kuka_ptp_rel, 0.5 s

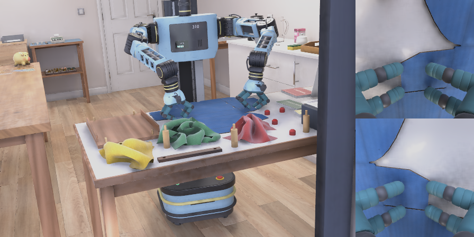R joints 88 17 -111 42 -65 71 -75, 616 -158 -3, -2 17 -99, 11 -98 -17, 25, tips 19 -20 109, 19 21 109, -19 21 109, -19 -20 109. L joints 90 28 -110 64 -73 66 -52, 584 161 -4, 1 -17 -99, 11 -98 17, 25, tips 19 20 109, 19 -21 109, -19 -21 109, -19 20 109. Torso joints 587. Base. Camera 2247 -413 491, -95 14 -28, 17 98 -7

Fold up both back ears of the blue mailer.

R: PTP_REL {A1 2.72, A2 1.93, A3 0.65, A4 3.98, A5 0.19, A6 1.01, A7 1.96}
R: GRIP(10.9)
R: SET_index({index_x 0.0, index_y -1.0, index_z 0.1})
R: SET_middle({middle_x 0.0, middle_y -1.3, middle_z -0.4})
L: PTP_REL {A1 2.19, A2 1.12, A3 0.93, A4 2.18, A5 0.48, A6 1.45, A7 1.12}
L: GRIP(10.9)
L: SET_index({index_x 0.0, index_y 1.1, index_z 0.4})
L: SET_middle({middle_x 0.0, middle_y 1.1, middle_z 0.4})
